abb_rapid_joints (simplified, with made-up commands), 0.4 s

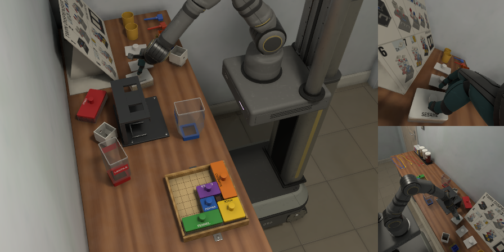R joints 6 27 1 114 114 -45 -22, 481 -159 932, 37 -10 -92, -26 -97 0, 23, tips 13 15 104, 13 64 105, 6 36 62. Torso joints 586. Base. Camera 629 989 1962, -18 -61 -77, -96 29 -1
MoveAbsJ [6.1,27.4,0.7,114.3,114.4,-45.4,-21.7], v10, fine, tool0;
g_MoveTo 23.0;
Set_thumb [12.6,14.8,104.3];
Set_index [12.6,64.3,105.1];
Set_middle [5.6,36.5,62.3];
Set_torso [586.2];
Set_base [0.0,0.0,0.0];

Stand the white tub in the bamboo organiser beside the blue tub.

MoveAbsJ [5.2,31.2,-0.4,114.2,110.9,-43.5,-16.5], v50, fine, tool0;
g_MoveTo 15.5;
Set_thumb [12.6,19.8,104.3];
Set_index [12.6,60.3,105.1];
Set_middle [5.5,35.8,61.5];
Set_base [0.1,-0.1,0.0];
